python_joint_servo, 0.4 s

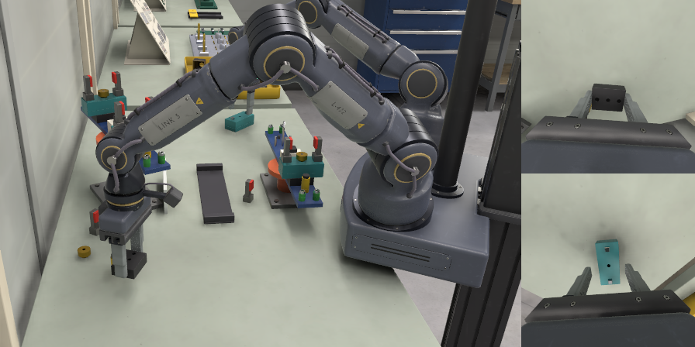R joints 2 62 -37 53 15 64 81, 614 -386 914, 0 0 -100, 96 -28 0, 62. L joints 33 39 5 82 -27 52 -7, 482 462 921, 0 0 -100, -12 99 0, 56. Torso joints 576. Base. Camera -13 1175 1536, 30 -84 -45, -93 -35 4
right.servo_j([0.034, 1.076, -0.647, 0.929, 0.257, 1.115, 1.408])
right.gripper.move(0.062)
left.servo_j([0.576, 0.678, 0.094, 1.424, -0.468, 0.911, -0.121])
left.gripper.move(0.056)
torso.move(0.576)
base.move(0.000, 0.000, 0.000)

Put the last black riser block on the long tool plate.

right.servo_j([0.034, 1.077, -0.646, 0.928, 0.257, 1.115, 1.408])
left.servo_j([0.424, 0.541, 0.134, 1.659, -0.520, 0.898, -0.106])
left.gripper.move(0.046)
